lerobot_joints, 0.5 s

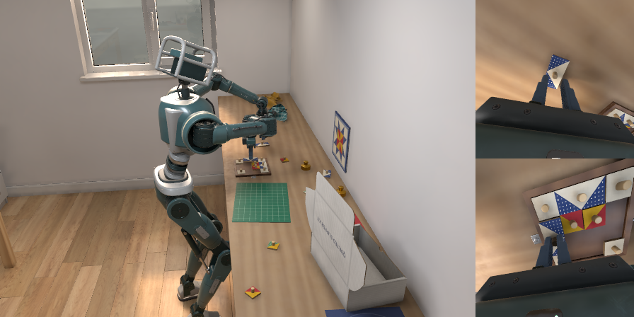R joints 85 -6 -104 81 -93 76 106, 379 115 40, -1 0 -100, -29 -96 0, 10. L joints 101 45 -125 81 -77 65 31, 523 311 56, -1 0 -100, 1 -100 0, 25. Torso joints 399. Base. Camera -320 -1814 1026, 28 86 -44, 95 -32 -3
{"right_j1.pos": 85.1, "right_j2.pos": -6.4, "right_j3.pos": -104.3, "right_j4.pos": 81.5, "right_j5.pos": -92.5, "right_j6.pos": 75.7, "right_j7.pos": 105.6, "right_grip.pos": 9, "left_j1.pos": 100.9, "left_j2.pos": 44.7, "left_j3.pos": -124.8, "left_j4.pos": 80.9, "left_j5.pos": -76.6, "left_j6.pos": 65.2, "left_j7.pos": 31.2, "left_grip.pos": 23, "t1.pos": 399.3, "forward.pos": 0.0, "left.pos": 0.0, "turn_left.pos": 0.0}

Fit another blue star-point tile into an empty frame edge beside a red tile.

{"right_j1.pos": 83.9, "right_j2.pos": -6.8, "right_j3.pos": -105.2, "right_j4.pos": 80.4, "right_j5.pos": -93.3, "right_j6.pos": 74.9, "right_j7.pos": 105.2, "right_grip.pos": 0, "left_j1.pos": 100.8, "left_j2.pos": 44.6, "left_j3.pos": -124.7, "left_j4.pos": 80.7, "left_j5.pos": -76.5, "left_j6.pos": 65.2, "left_j7.pos": 31.0, "left_grip.pos": 23, "t1.pos": 399.2, "forward.pos": 0.2, "left.pos": -0.1, "turn_left.pos": 0.0}
